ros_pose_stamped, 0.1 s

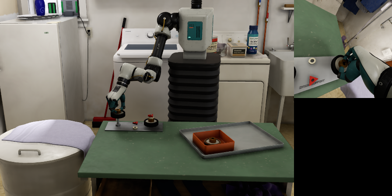R 567 -347 898, 0 0 -100, 89 -46 0, 14, tips 17 27 107, 17 65 108, 6 45 62, -10 43 56, -22 41 51. Base. Camera 2097 118 1494, -93 -19 -31, -20 98 -1
pose: {position: {x: 0.5674, y: -0.3471, z: 0.8985}, orientation: {x: -0.854, y: -0.520, z: 0.000, w: 0.001}}
gripper: {position: 0.0135}
thumb: {thumb_x: 0.0172, thumb_y: 0.0266, thumb_z: 0.1071}
index: {index_x: 0.0174, index_y: 0.0649, index_z: 0.1082}
middle: {middle_x: 0.0064, middle_y: 0.0454, middle_z: 0.0624}
ring: {ring_x: -0.0100, ring_y: 0.0433, ring_z: 0.0556}
little: {little_x: -0.0216, little_y: 0.0415, little_z: 0.0507}
base: {forward: 0.0000, left: 0.0000, turn_left: 0.000}

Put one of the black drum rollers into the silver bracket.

pose: {position: {x: 0.5674, y: -0.3486, z: 0.8957}, orientation: {x: -0.808, y: -0.589, z: 0.000, w: -0.002}}
gripper: {position: 0.0000}
thumb: {thumb_x: 0.0172, thumb_y: 0.0331, thumb_z: 0.1044}
index: {index_x: 0.0188, index_y: 0.0569, index_z: 0.1043}
middle: {middle_x: 0.0064, middle_y: 0.0446, middle_z: 0.0631}
ring: {ring_x: -0.0101, ring_y: 0.0436, ring_z: 0.0554}
little: {little_x: -0.0209, little_y: 0.0406, little_z: 0.0516}
